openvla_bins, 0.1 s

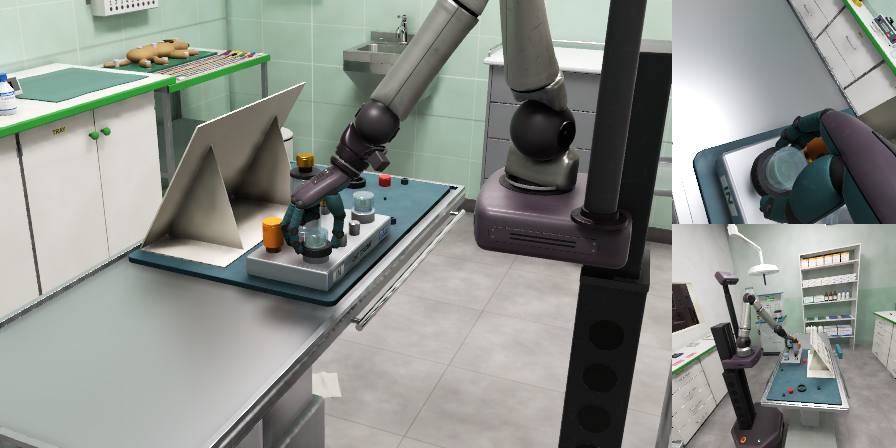R -36 33 1393, -1 93 36, -97 9 -24, 50, tips 15 13 124, 24 78 125, 6 78 125, -10 40 58, -21 40 53. Base. Camera 635, 0 -93 -37

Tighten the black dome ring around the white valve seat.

128 127 128 128 157 139 94 128 131 128 127 127 128 128 126 127 128 128 128 128 129 127 128 128 128
